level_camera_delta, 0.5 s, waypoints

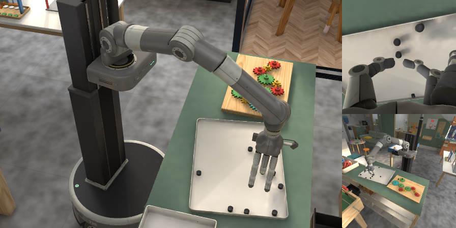R 366 1301 1123, -1 100 -3, -33 -4 -94, 18, tips 0 -22 158, 30 124 157, 0 20 160, -30 124 157. Base. Camera 1350, 0 67 74, 100 0 0

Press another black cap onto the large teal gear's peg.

R501515500500500500501t500500500i500500501m500500500 B500500500
